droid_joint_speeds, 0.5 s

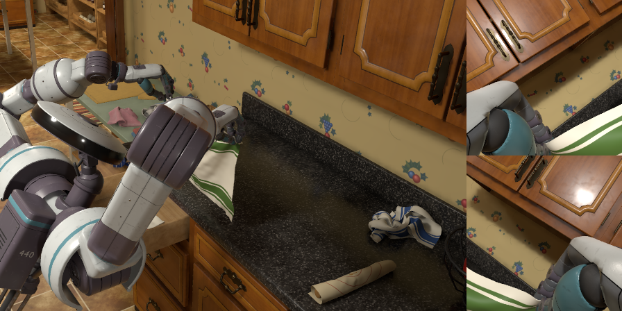R joints 34 147 37 139 57 -40 109, 595 -56 1244, 57 14 -81, 79 19 58, 0, tips 20 51 153, 30 64 155, 6 63 153. L joints -32 92 107 135 75 -60 42, 598 317 1237, 55 -13 -82, -80 20 -57, 0, tips 18 -52 153, 31 -63 155, 6 -63 154. Torso joints 302. Base. Camera -305 -1171 1957, 55 68 -47, 79 -60 6

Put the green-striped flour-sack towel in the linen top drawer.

[-0.08, -0.04, 0.03, 0.01, -0.02, -0.05, -0.03, 1.00, 0.000, 0.000, 0.000, 0.000, 0.000, 0.000, 0.000, 0.000, 0.000, -0.03, -0.02, -0.03, 0.01, -0.02, 0.04, 0.00, 1.00, 0.000, 0.000, 0.000, 0.000, 0.000, 0.000, 0.000, 0.000, 0.000, -0.001, 0.000, 0.000, 0.000]
